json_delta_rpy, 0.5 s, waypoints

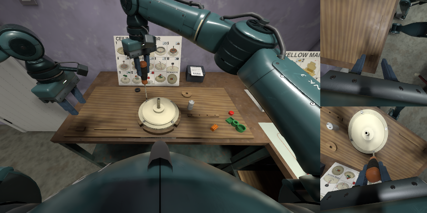R 514 70 230, -1 1 -100, -65 76 1, 29. L 370 301 173, 1 -1 -100, -100 0 -1, 46. Base. Head 0 48. Camera 108 0 462, 67 0 -74, 0 -100 0

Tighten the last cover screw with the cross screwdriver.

{"right": {"position": {"x": 0.1, "y": 0.0, "z": -9.0}, "rotation": {"roll": 0.0, "pitch": 0.0, "yaw": 0.3}, "grip": 0.01}, "left": {"position": {"x": -0.1, "y": -0.1, "z": -0.1}}, "head": {"pan": -0.1, "tilt": -0.1}}
